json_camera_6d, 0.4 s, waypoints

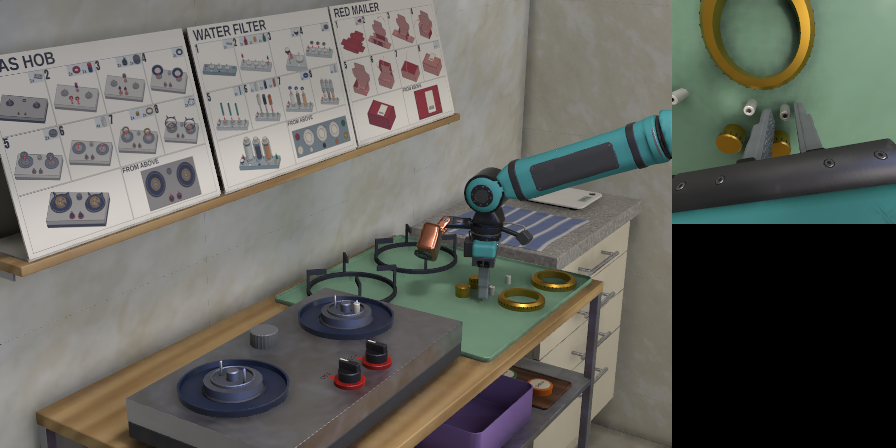R 318 142 2123, 0 95 32, -22 31 -92, 25. Camera 831, 0 -95 -31
{"arm": {"position": [0.318, 0.142, 2.123], "rotation": [0.974, 0.067, -0.214, -0.225, 0.308, -0.924], "gripper": 0.025}}

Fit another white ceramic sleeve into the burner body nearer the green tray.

{"arm": {"position": [0.318, 0.146, 2.123], "rotation": [0.974, 0.069, -0.214, -0.225, 0.308, -0.925], "gripper": 0.025}}
